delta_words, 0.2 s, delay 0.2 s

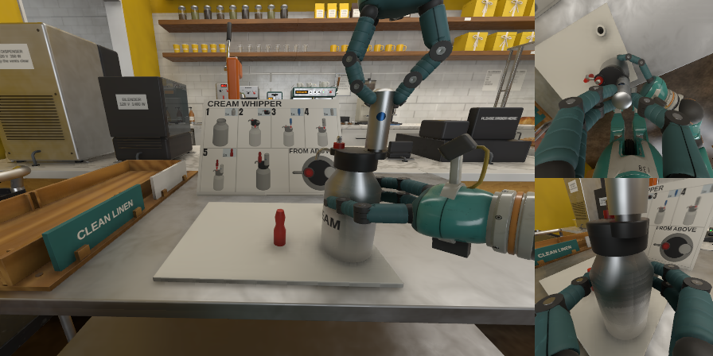R 133 120 302, -59 14 79, 80 0 60, 72, tips 0 -47 145, 12 42 146, -12 42 146. L 151 -25 290, 0 100 1, 87 0 -49, 16, tips 0 16 145, 12 -17 146, -12 -16 146. Base. Head 25 17. Camera 223, 0 29 96, 100 0 0

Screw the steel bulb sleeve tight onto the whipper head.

R right 0 tipaway 0 close 15t500542489i500468493m500468493 L left 2 near 2 cw 49 close 15t500477489i500521492m500517493 B500500500 E499500
